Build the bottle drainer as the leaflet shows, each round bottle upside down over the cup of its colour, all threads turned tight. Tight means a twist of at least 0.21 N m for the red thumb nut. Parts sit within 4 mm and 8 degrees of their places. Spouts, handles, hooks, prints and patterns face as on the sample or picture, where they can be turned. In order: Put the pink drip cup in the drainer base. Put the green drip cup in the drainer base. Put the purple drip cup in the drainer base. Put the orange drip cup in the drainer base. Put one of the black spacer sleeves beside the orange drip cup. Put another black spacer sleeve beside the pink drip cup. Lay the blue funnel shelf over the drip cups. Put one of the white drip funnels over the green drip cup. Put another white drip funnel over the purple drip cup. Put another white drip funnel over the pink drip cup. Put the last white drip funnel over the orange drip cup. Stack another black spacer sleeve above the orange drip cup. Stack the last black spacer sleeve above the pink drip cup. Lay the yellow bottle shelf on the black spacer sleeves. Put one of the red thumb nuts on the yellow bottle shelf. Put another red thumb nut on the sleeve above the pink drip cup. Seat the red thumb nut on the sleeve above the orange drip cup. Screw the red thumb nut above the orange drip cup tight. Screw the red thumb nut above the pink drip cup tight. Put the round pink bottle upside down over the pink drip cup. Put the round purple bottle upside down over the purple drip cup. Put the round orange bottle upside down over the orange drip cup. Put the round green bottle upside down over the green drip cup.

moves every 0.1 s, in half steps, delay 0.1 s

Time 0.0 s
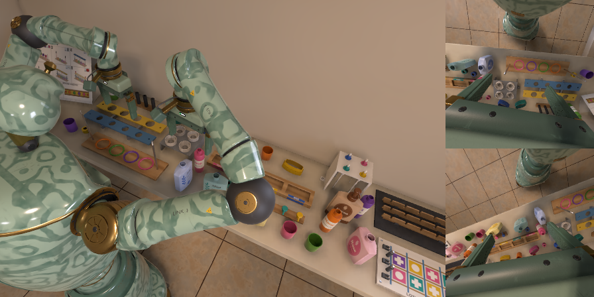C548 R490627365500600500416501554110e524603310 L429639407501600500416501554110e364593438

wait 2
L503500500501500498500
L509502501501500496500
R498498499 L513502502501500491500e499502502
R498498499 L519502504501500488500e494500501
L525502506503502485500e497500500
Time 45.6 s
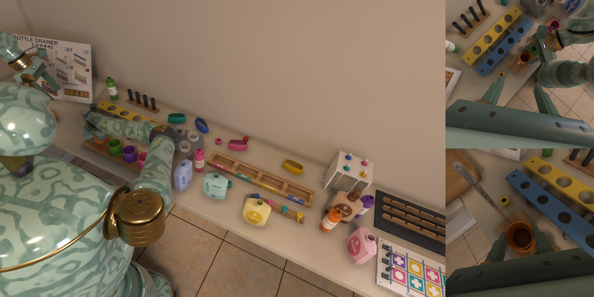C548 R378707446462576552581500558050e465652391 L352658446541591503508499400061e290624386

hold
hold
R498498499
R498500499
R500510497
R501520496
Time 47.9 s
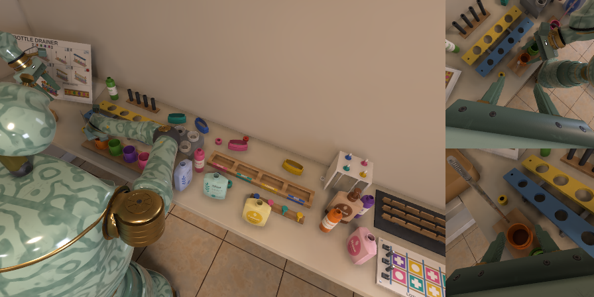C548 R382705445462576553581500558061e468652391 L352658446541591503508499400061e290624386

R604442478
R616448475
R619448474
R618450476498500499500
R616450475
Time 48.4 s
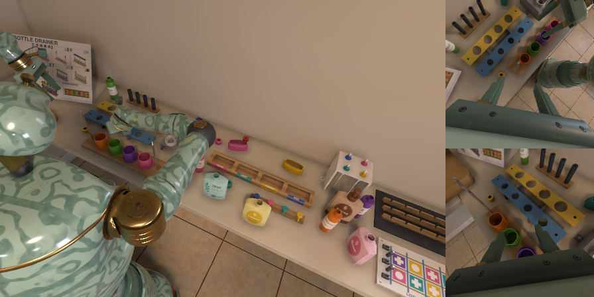C548 R411690439462576553581500558061e497640387 L352658446541591503508499400061e290624386

R616448475
R619448474
R618450476e586468421
R617450477
R618448476
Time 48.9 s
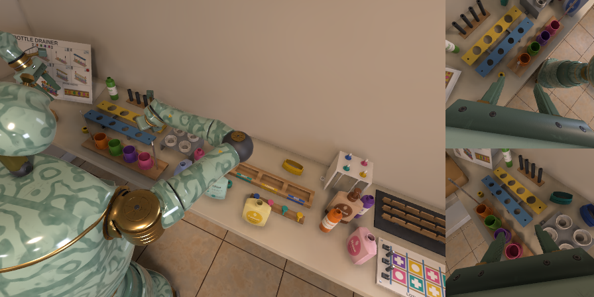C548 R443676433463576553581499558061e523632369 L352658446541591503508499400061e290624386

R619448474
R618448476
R618448476
R609452477
R594460481
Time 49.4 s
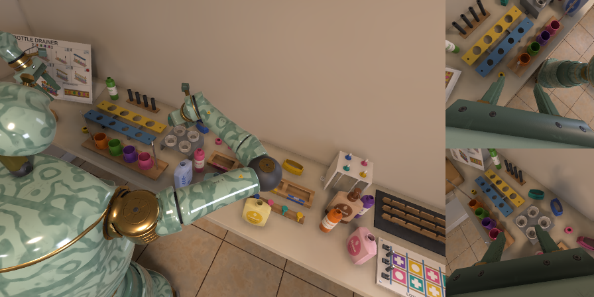C548 R474662427463577552581500558061e539629344 L352658446541591503508499400061e290624386

R569470485
R543482491
R520492497
R506496499500502500500
hold
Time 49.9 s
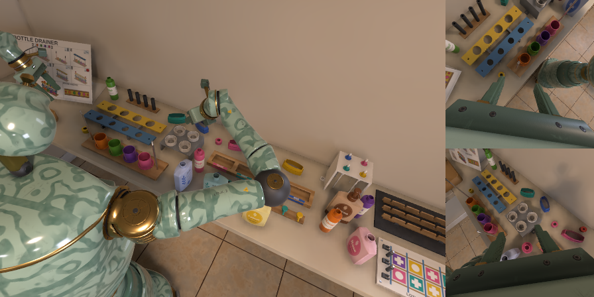C548 R488656425463577552581500558061e543629334 L352658446541591503508499400061e290624386

hold
B500501499
B501505492
B503513480
B505523465
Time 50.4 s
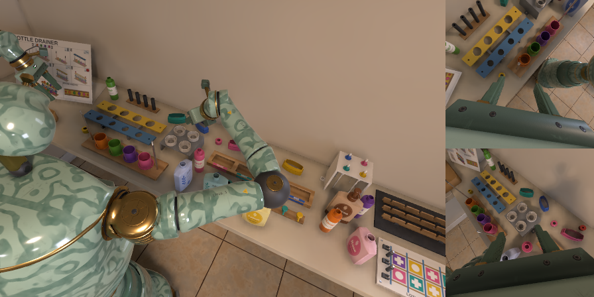C548 R488656424464577553582500557061e542629333 L353657448541591502506500400061e290624388

B507532452
B509539441
B510543434
B511546429
B512547427
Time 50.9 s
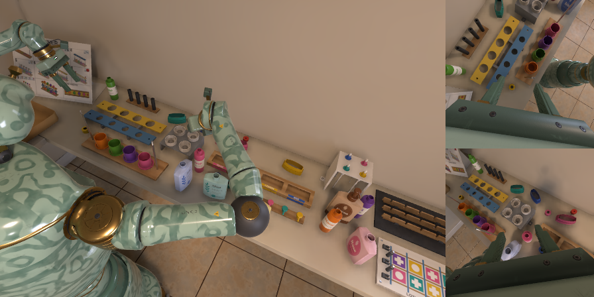C548 R492656413476577559592500538061e528629315 L364658465540591494485500401061e291624416

R500500500 B512546430
B510542436
B508536444
B507529455
B505521468
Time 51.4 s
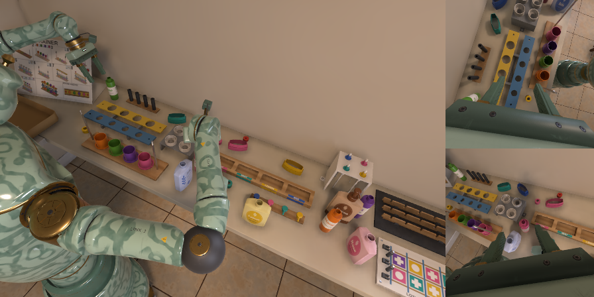C548 R493656400491577564599500515061e504629295 L382658481538591484462499408061e299624453

B502511483
hold
hold
hold
hold
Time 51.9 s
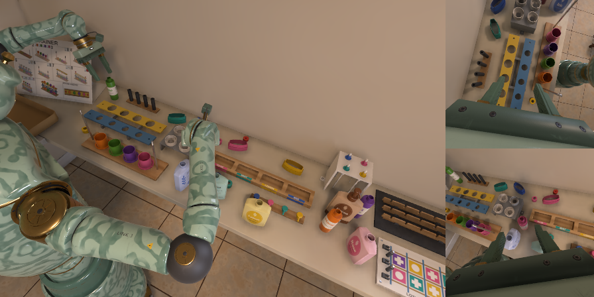C548 R494656397493577564599500510061e497629291 L386657483537591482458500409061e303624461

hold
hold
hold
hold
hold
L501506506500494500475
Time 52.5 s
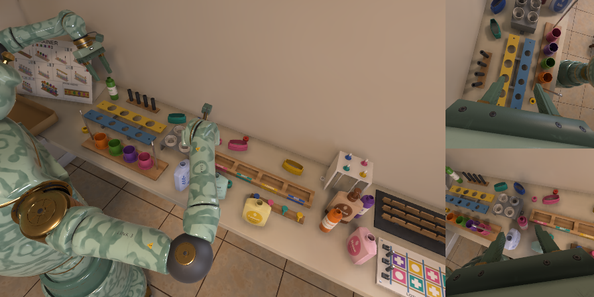C548 R494656398493577564599500510061e497629291 L386658483537591482458500409061e303624461

L502512514502486501500
L504524530500476503500
L505536541500464503500
L506546551502456504500
L507552559504448505500
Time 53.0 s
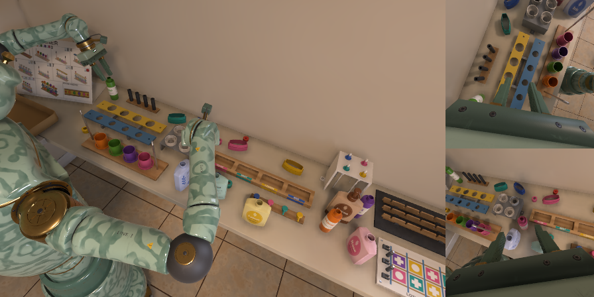C548 R494656398493577564599500510061e497629291 L387663489538592489475499403036e304626462

L508554562504446505500
L508554562502446504500
L508554562502446501500
L505554562504446498500
L505554562505446496500
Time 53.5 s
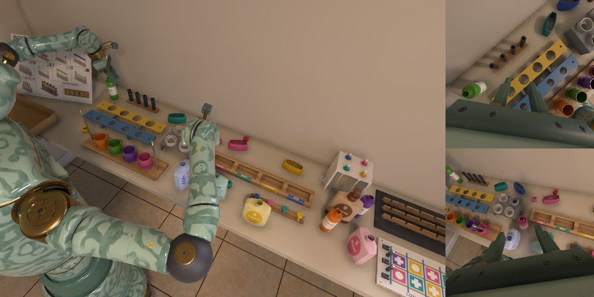C548 R494656398494577564599500510061e497629291 L389678506534593508524500403036e309631464

L508554562506446495500
L508554562507446493500
L506552561506446492500
L506546553506452492500
L505538548505458493500
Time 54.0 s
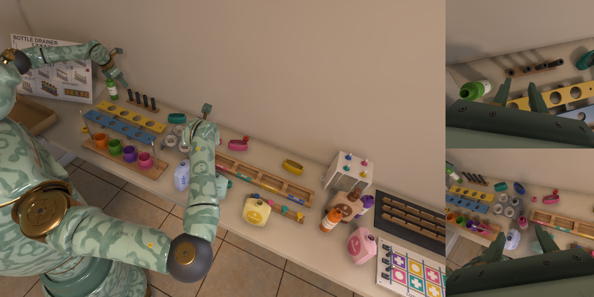C548 R494656398494577564599500510061e497629291 L391693523530591528568501427036e316638466

L503526534503470495500
L501516520504482498500
L500506507503492500500
L499502502
hold
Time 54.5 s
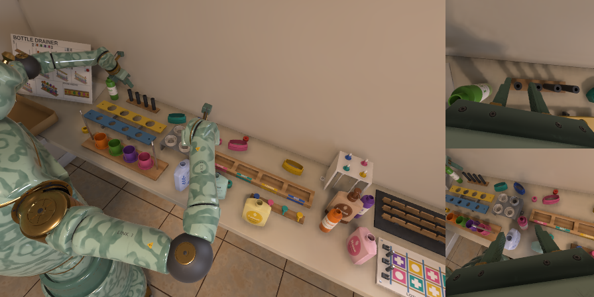C548 R494656398494577564599500510061e497629291 L392699531525589537584500446036e322641466

hold
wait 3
L498508499
L498520496501498498500
L498538496
L498548499
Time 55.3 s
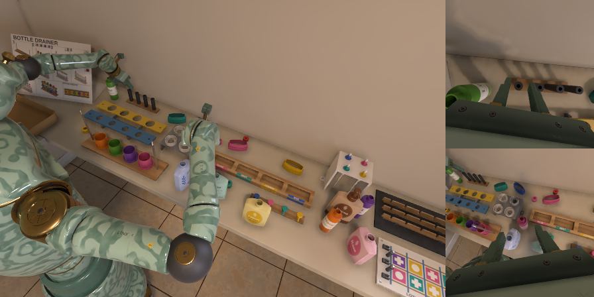C548 R494656398493577564599500510061e497629291 L392703531525589538585499447036e322643466

L500542500
L500528497
L500512497
hold
hold
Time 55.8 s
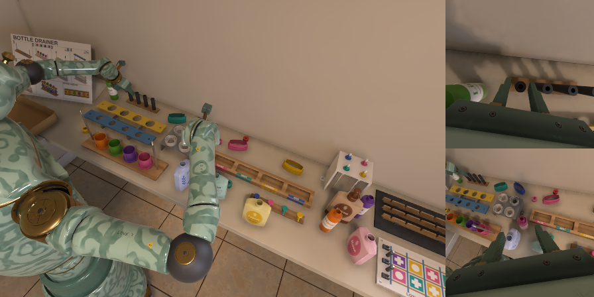C548 R494656398493577564599500510061e497629291 L392711531525589538585499447036e323647466

L500498500498500499477
hold
hold
hold
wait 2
L500484500
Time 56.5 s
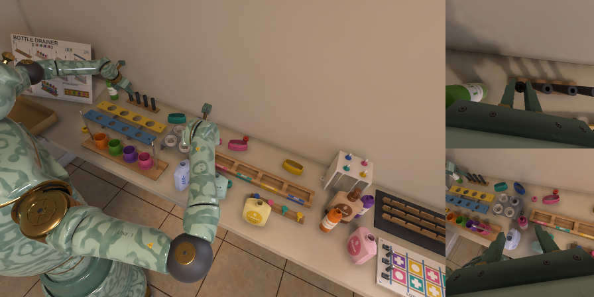C548 R494656398493577564599500510061e497629291 L392711531525589538585499447019e323647466

L500466500
L498438496500502500500e488464504
L496416492500506503500
L492420477498516506500
L489434460496530509500
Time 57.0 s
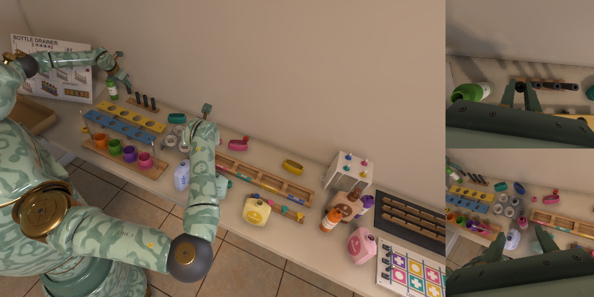C548 R494656398493577564599500510061e497629291 L392696529525589537582500443019e321640466

L482450446494544513500
L479460433492552514500
L478466428492556514500
L476466427492556514500
L476466427492556514500
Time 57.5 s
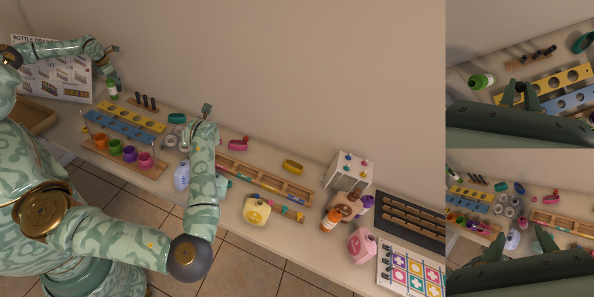C548 R494656398493577564599500510061e497629291 L386684513527594521550505413019e311633464

L476466427492556511500
L477464425491558509500
L477464425491560506500
L478466428490558503500
L476466427492558501500
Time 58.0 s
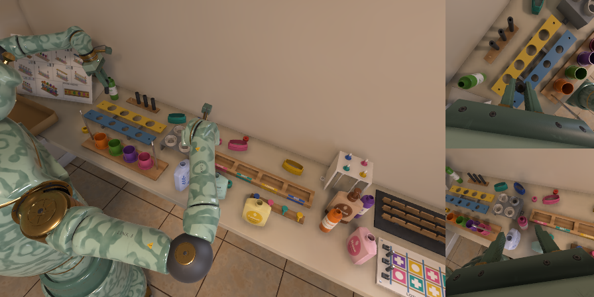C548 R494656398493577564599500510061e497629291 L380675493525597501498501400019e302628461

L476464427492560501500
L476462424491560499500
L477464425489558495500
L476464427489558492500
L476462427490558490500
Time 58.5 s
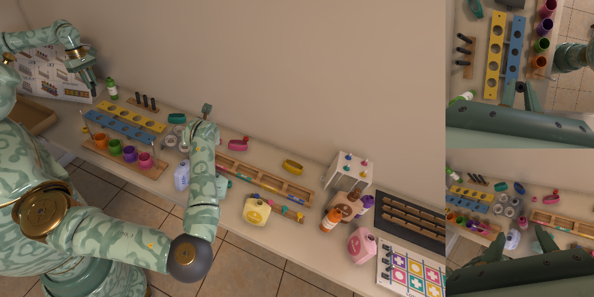C548 R494656398493577564599500510061e497629291 L374665473523595480446495416019e296626458

L478462428489556487500e479490488
L478464428489556487500
L478472431489554487500
L481494440491546489500
L485516455491534491500
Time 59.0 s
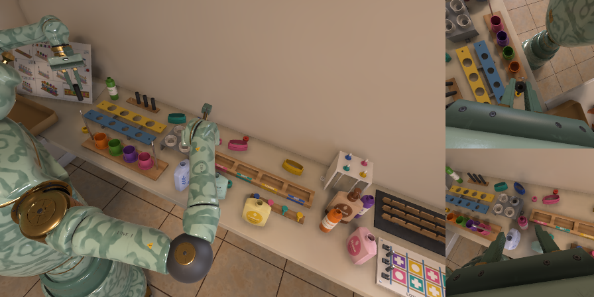C548 R494656398493577564599500510061e497629291 L368657454518591462411498454019e291624456

L490528473493522495500
L495530489
L498520496
L498506499501500498500
hold
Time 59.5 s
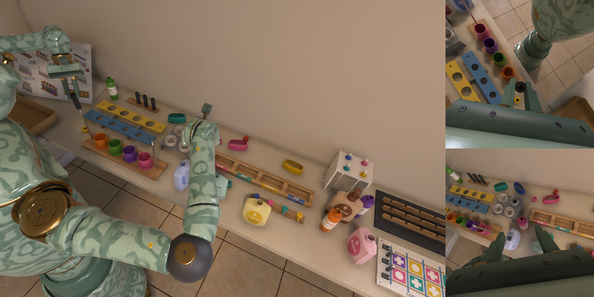C548 R494656398493577564599500510061e497629291 L366663449515589457406500466019e289627455

L500498500
hold
hold
hold
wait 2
L498510499
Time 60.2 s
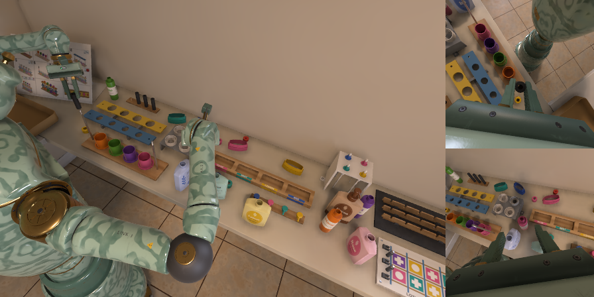C548 R494656398493577564599500510061e497629291 L366663449516589457406500466019e289627455

L498520499499500502500
L500520500
L500516500
hold
hold
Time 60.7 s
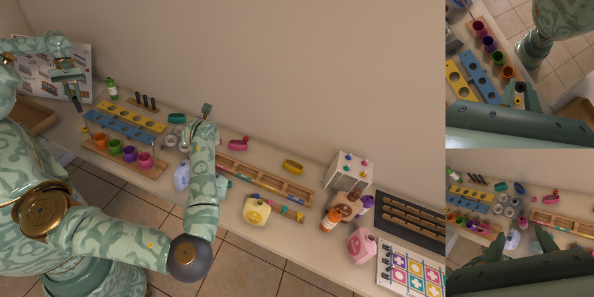C548 R494656398493577564599500510061e497629291 L366667449515589456406499466019e289628455

hold
L503506502500500503500
L506514502498500506500
L504516501499500504500
L500514500
L500514500
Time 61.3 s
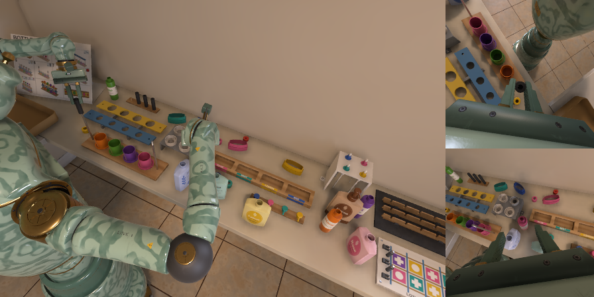C548 R494656398493577564599500510061e497629291 L367670449512589456406496466019e290628456

L500514500
hold
hold
hold
L498514499501500496500
